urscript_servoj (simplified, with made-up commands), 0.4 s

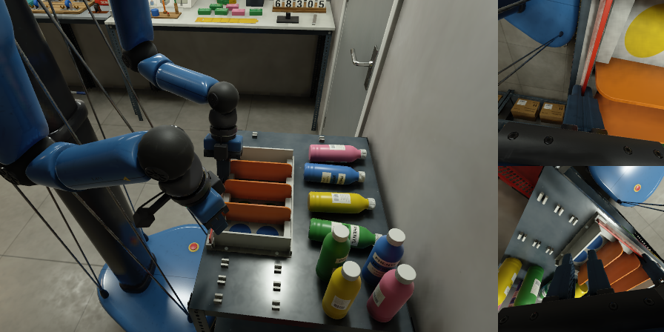R joints 12 -20 135 13 -106 -56, 327 -217 1022, 17 19 -97, -75 66 0, 22. L joints -32 -15 109 17 -83 -58, 298 1 906, -1 -34 -94, 100 0 -1, 3. Torso joints 829. Base. Camera 442 -555 1517, -9 71 -70, 99 12 -2
right: servoj([0.2071, -0.3532, 2.3521, 0.2319, -1.8586, -0.9747])
right: rq_move(196)
left: servoj([-0.5670, -0.2654, 1.8984, 0.2945, -1.4548, -1.0130])
left: rq_move(247)
set_torso([0.829])
set_base([0.000, 0.000, 0.0000])

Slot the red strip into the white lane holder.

left: servoj([-0.5634, -0.2656, 1.8922, 0.2985, -1.4482, -1.0178])
left: rq_move(195)
set_base([0.000, 0.000, 0.0001])
